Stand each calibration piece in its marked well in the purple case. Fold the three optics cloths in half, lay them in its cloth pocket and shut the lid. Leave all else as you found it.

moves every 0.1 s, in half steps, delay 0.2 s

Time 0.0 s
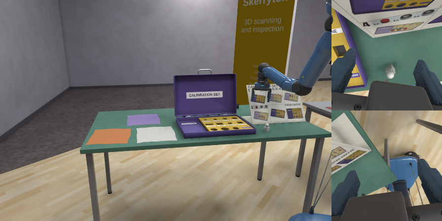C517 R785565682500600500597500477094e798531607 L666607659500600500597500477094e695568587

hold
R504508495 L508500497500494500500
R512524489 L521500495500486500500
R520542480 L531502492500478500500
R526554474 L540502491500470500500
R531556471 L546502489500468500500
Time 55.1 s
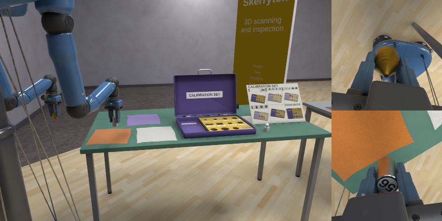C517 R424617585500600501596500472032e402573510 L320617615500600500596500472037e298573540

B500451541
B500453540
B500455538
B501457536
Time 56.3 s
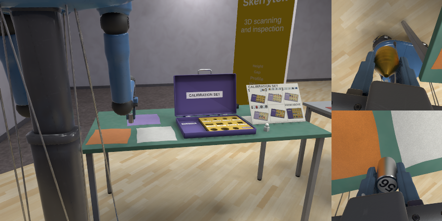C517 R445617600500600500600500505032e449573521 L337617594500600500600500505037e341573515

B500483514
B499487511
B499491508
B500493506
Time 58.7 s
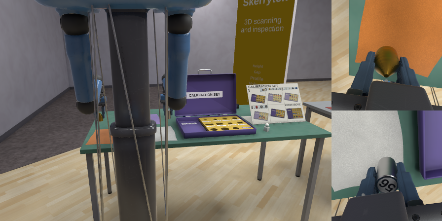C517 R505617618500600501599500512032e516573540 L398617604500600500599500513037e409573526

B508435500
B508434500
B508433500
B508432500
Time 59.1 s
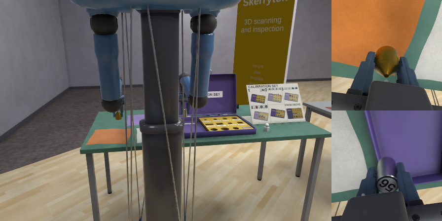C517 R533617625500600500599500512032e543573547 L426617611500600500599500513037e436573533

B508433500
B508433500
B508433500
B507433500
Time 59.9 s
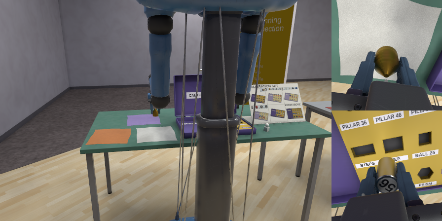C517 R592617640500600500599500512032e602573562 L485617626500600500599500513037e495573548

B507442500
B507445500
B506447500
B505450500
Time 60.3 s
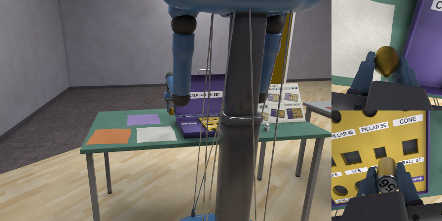C517 R618617647500600500599500512032e628573569 L511617633500600500599500513037e521573555

B505454500
B505457500
B505460500
B505464500
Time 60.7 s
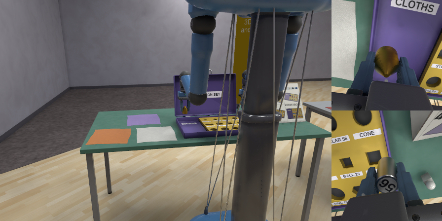C517 R640617652500600500599500512032e650573574 L533617638500600500599500513037e543573560

B504469500
B503473500
B503477500
B502481500
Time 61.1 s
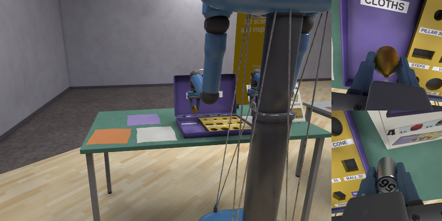C517 R656617657500600500599500512032e666573578 L549617643500600500599500513037e559573565

B501485500
B501490500
B501495500
hold
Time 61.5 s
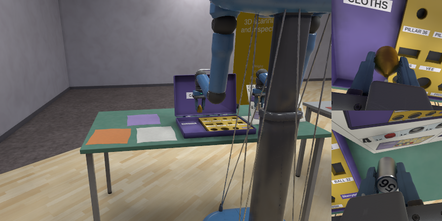C517 R665617659500600500599500512032e675573580 L558617645500600500599500513037e568573567

hold
hold
hold
hold
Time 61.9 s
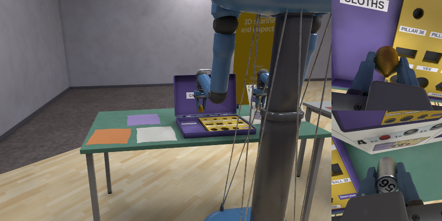C517 R666617659500600500599500512032e676573581 L559617645500600500599500513037e569573567

hold
L522498507
L542500514
L561502520
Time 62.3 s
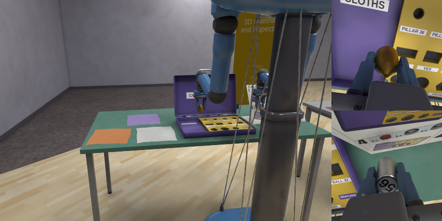C517 R666617659500600500599500512032e676573581 L559617645500600500599500513037e569573567

L573502524
L579502525
L580502526
L580502526
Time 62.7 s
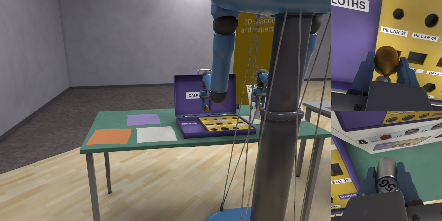C517 R666617659500600500599500512032e676573581 L572618649500600500599500513037e571573570

L579502528
L577502526
L577502526
L579502528
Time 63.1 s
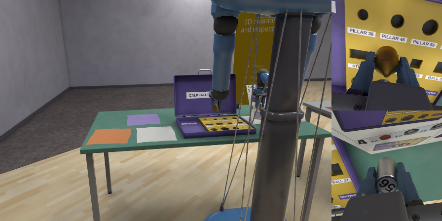C517 R666617659500600500599500512032e676573581 L589619655500600500599500513037e575571577

L579502528500498500500
L577506529
L572510532
L566512534
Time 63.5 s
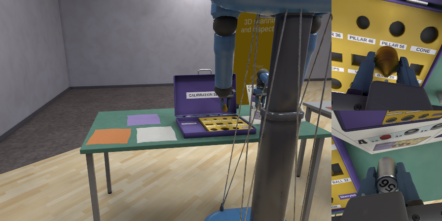C517 R666617659500600500599500512032e676573581 L607621661500600500599501513037e582568586

L560514533
L546512526
L531506520
L516502508
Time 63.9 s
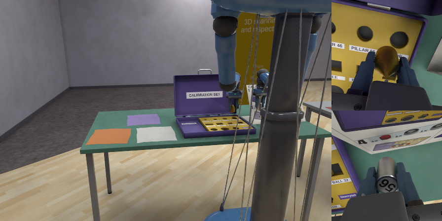C517 R666617659500600500599500512032e676573581 L622624669499600499599501514037e590562596

L504498502
hold
hold
hold
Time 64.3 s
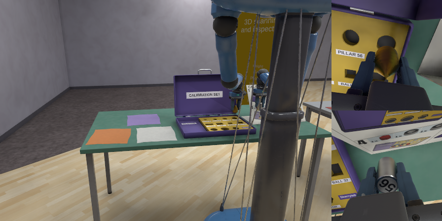C517 R666617659500600500599500512032e676573581 L627626671500600500599500514037e593559599

hold
L499516498
L498536497
L497542500
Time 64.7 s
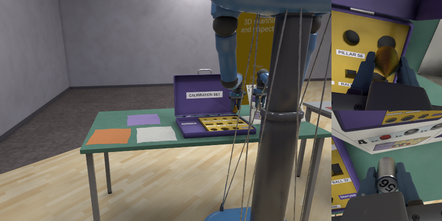C517 R666617659500600500599500512032e676573581 L627626671500600500599500514037e593559599

L497538500
L499522498
hold
hold
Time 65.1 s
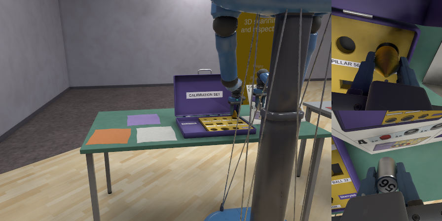C517 R666617659500600500599500512032e676573581 L626636671500600499599500514037e593558601

hold
hold
hold
L500500500
L500502500
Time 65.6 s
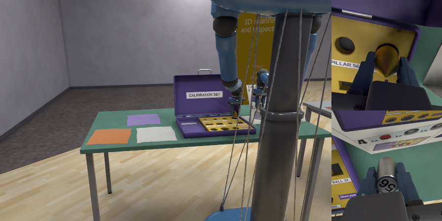C517 R666617659500600500599500512032e676573581 L626636671500600500599500514037e593558601

L500504500502500499500
L500506497
L500506497
L500504500
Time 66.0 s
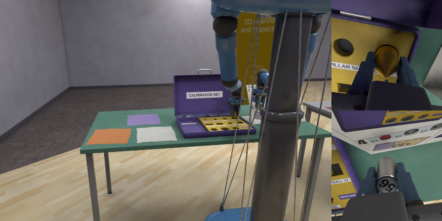C517 R666617659500600500599500512032e676573581 L626637671500600500599500514037e593557601

L500504500
L500506500
L500506500
L500504500
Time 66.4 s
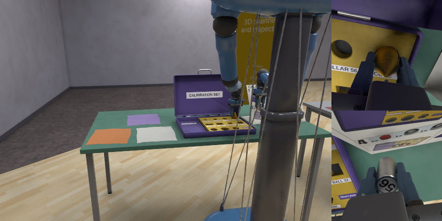C517 R666617659500600500599500512032e676573581 L626639671500600500599500514037e594557602

L499506498
L499506498
L502506499
L502506499
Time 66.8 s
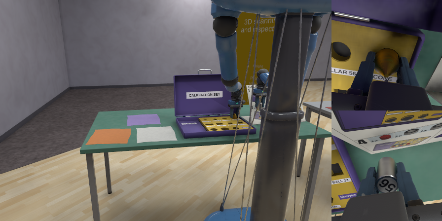C517 R666617659500600500599500512032e676573581 L626641671500600500599500514037e594556603

L500496500
hold
L500498500
hold
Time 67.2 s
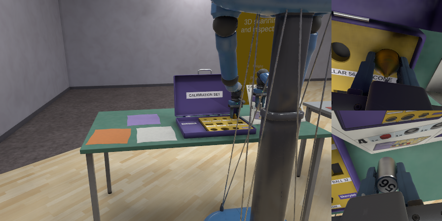C517 R666617659500600501599500512032e676573581 L626642671500600500599500514037e594556603

hold
hold
L500498500500500500510
L500498500500502500507
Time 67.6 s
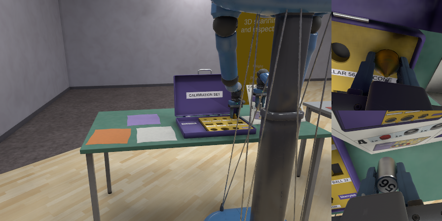C517 R666617659500600500599500512032e676573581 L626642671500600500599500514037e594556603

hold
hold
hold
hold
hold
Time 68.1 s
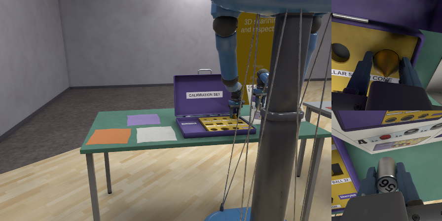C517 R666617659500600500599500512032e676573581 L626642672500600500599500513044e594556603

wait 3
L500500497
L500502497
hold
hold
L499472498
L499444498500498500500
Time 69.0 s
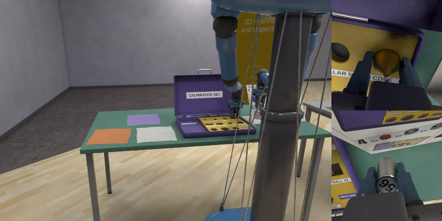C517 R666617659500600500599500512032e676573581 L626642671500600500599500513044e594556603

L488432494
L474430487
L447450477
L424472469500500500503
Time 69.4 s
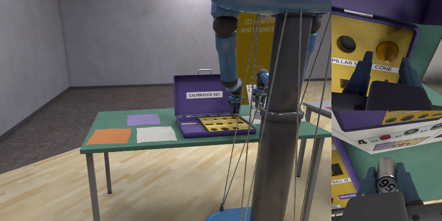C517 R666617659500600500599500512032e676573581 L626632671500600501599500514044e592559599

L410484463
R496496498 L404488462498500501500
R479496498 L403488461
R459498497 L406488461
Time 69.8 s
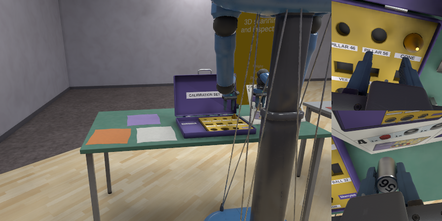C517 R666617659500600500599500512032e676573581 L611624665501600501599499514045e583566589

R442498497 L408488460
R426498496500498500500 L406488461
R422500497 L404488462
R423500499 L406488461498500501503
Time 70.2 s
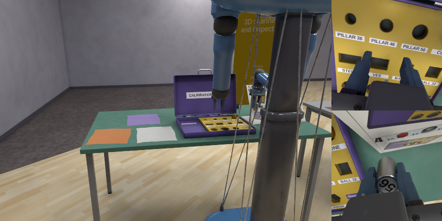C517 R658617659500600501599500512032e675573582 L590621657501600501599499514047e575571578

R424500503 L413488464
R423504509 L421488468
R426506516 L437492474
R428508519 L454494481
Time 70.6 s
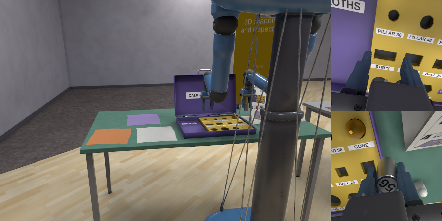C517 R640618659501600500599499513032e670572586 L569618649501600500599499514047e571573570

R427510525 L475496489
R427510525
R433508523 L500500500
R439508521
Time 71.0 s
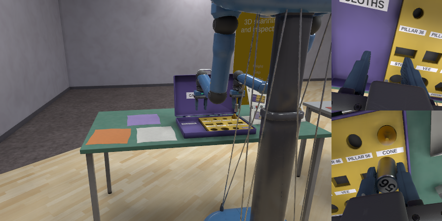C517 R624620663501600500599499513032e663569594 L559617645501600500599499514050e569573567

R450504516
R465502510
R482500506
hold
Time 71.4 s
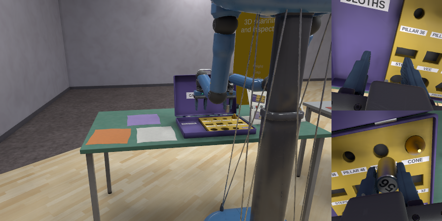C517 R610623668501600500599499513032e655564602 L559617645500600500599500514050e569573567

hold
hold
hold
hold
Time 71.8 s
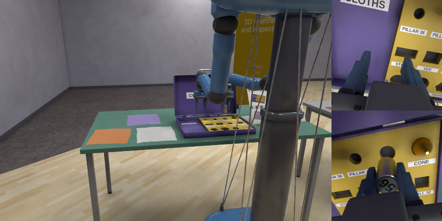C517 R607623669500600500599500513032e653564603 L559617645500600500599500514050e569573567

R500518500
R503538500498498501500
R503546500
R501542502500500500500
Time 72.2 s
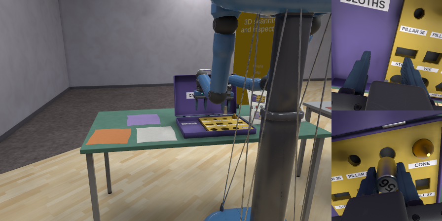C517 R608627669500600500599500513032e653563603 L559617645500600500599500514050e569573567

R502524499
hold
hold
hold
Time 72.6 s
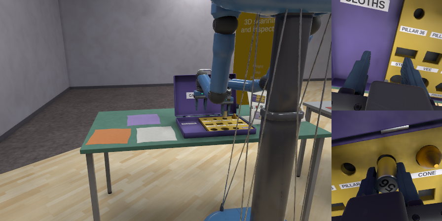C517 R608634669500600500599500514032e653563604 L559617645500600500599500514050e569573567

hold
hold
R500500500
R500504500
R500504500
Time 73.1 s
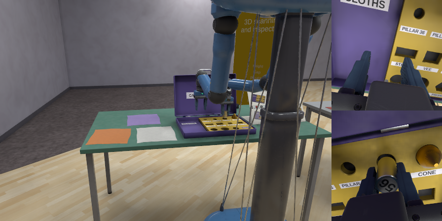C517 R608634669500600500599500514032e653563604 L559617645500600500599500514050e569573567

R499504498
R499506498
R500506500
R500506500
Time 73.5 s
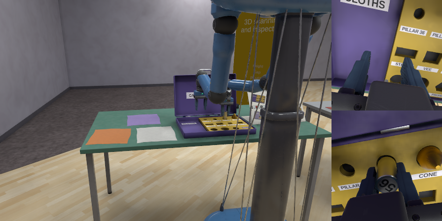C517 R608636669500600500599500514032e652563604 L559617645500600500599500514050e569573567

R500506500
R500506500
R500506500
R500504500
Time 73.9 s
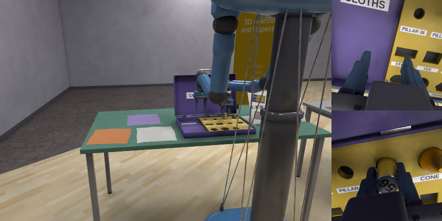C517 R608638669500600500599500514032e652562605 L559617645500600500599500514050e569573567

R500504500
R500506500
R499506498
R499506498
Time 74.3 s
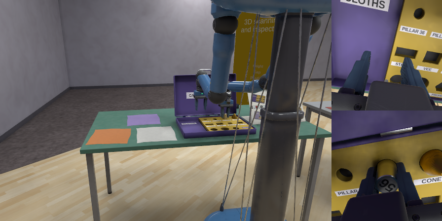C517 R608640669500600500599500514032e652562605 L559617645500600500599500514050e569573567

R500498500
hold
R500498500
hold
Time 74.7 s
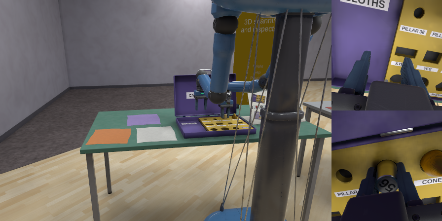C517 R608640669500600500599500514032e652562605 L559617644500600500599500514050e569573567

hold
hold
R499500498500500500512
hold
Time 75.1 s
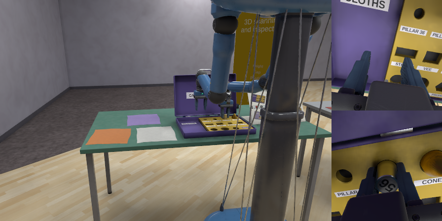C517 R608640669500600500599500514032e652562605 L559617645500600500599500514050e569573567

hold
hold
hold
hold
hold
